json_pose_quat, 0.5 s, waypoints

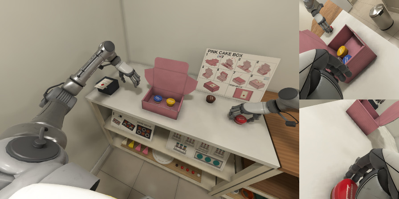R 722 -268 886, 20 0 -98, -1 100 0, 65, tips 12 11 134, 25 93 136, 7 93 135, -11 94 132. L 651 415 981, 21 1 -98, -1 100 0, 76, tips 11 -5 134, 25 -97 136, 7 -97 136, -11 -98 131. Base. Head 25 43. Camera 132 35 1430, 66 30 -69, 42 -91 0
{"right": {"position": [0.722, -0.268, 0.886], "rotation": [0.103, -0.006, 0.995, 0.001], "gripper": 0.065, "thumb": [0.012, 0.011, 0.134], "index": [0.025, 0.093, 0.136], "middle": [0.007, 0.093, 0.135], "ring": [-0.011, 0.094, 0.132]}, "left": {"position": [0.651, 0.415, 0.981], "rotation": [0.105, -0.006, 0.994, 0.003], "gripper": 0.076, "thumb": [0.011, -0.005, 0.134], "index": [0.025, -0.097, 0.136], "middle": [0.007, -0.097, 0.136], "ring": [-0.011, -0.098, 0.131]}, "base": [0.000, 0.000, 0.000], "head": [0.428, 0.754]}

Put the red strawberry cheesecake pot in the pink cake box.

{"right": {"position": [0.722, -0.268, 0.884], "rotation": [0.103, -0.004, 0.995, 0.003], "gripper": 0.059, "thumb": [0.013, 0.014, 0.134], "index": [0.025, 0.087, 0.136], "middle": [0.007, 0.088, 0.135], "ring": [-0.011, 0.090, 0.132]}, "left": {"position": [0.650, 0.415, 0.981], "rotation": [0.103, -0.008, 0.995, -0.001], "gripper": 0.077, "thumb": [0.011, -0.004, 0.134], "ring": [-0.011, -0.099, 0.131]}, "base": [0.000, -0.001, 0.000], "head": [0.426, 0.755]}
